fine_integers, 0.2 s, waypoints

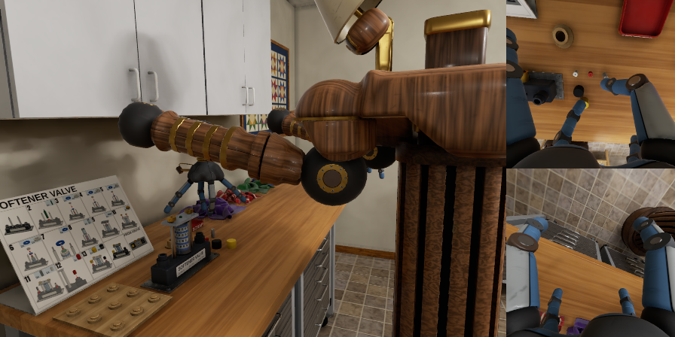R 248 -723 1132, 0 0 -100, 24 97 0, 195, tips 0 -110 179, 109 0 179, 0 109 179, -109 0 179. L 647 -75 1077, 0 1 -100, 82 -57 -1, 47, tips 0 39 179, 145 0 158, 0 -27 180, -146 0 157. Base. Camera -104 876 1411, 50 -85 -15, -87 -50 -3
24785,-72316,113246,-3874,-31155,-15,19540,0,-10958,17893,10939,2,17899,0,10938,17899,-10939,2,17899,64660,-7478,107747,-27754,-14552,13,4702,0,3914,17918,14533,10,15783,29,-2748,17971,-14571,-9,15747,0,0,0

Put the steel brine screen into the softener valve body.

24769,-72315,113241,-3875,-31155,-24,19540,0,-10955,17894,10935,2,17900,0,10935,17900,-10935,2,17900,65428,-10200,104256,-26672,-16599,53,3136,0,2615,17869,14479,13,15834,28,-2317,17866,-14570,-10,15730,0,-8,-4
